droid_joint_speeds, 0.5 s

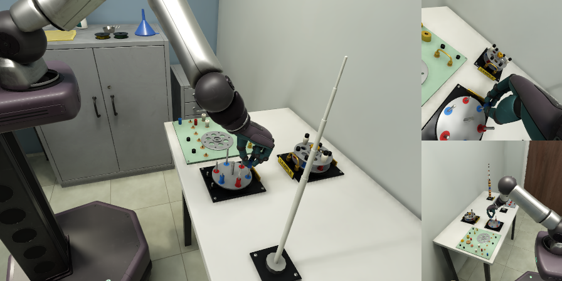R joints 20 59 -42 91 99 47 -103, 501 -373 74, 0 0 -100, 98 -21 0, 4, tips 15 36 125, 24 55 126, 7 55 125, -10 42 60, -21 40 55. Torso joints 661. Base. Camera 151 -760 486, 42 71 -57, 87 -48 4

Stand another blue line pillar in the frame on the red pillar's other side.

[0.01, 0.01, 0.01, 0.00, 0.02, -0.01, -0.02, 1.00, 0.000, 0.000, 0.000, 0.000, 0.000, 0.000, 0.000, 0.000, 0.000, 0.000, 0.000, 0.000, 0.000, 0.000, 0.000, 0.000, 0.000, 0.000, 0.000]
